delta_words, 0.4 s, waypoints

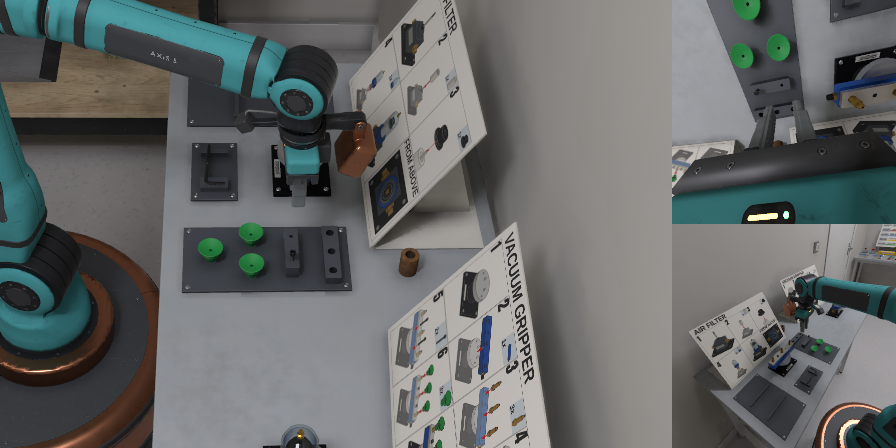R 25 1239 1189, 0 100 1, -10 -1 99, 25. Camera 1370, 5 74 67, 100 -7 0

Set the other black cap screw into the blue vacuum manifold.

R left 1 down 55 near 54 tipnear 1 cw 2
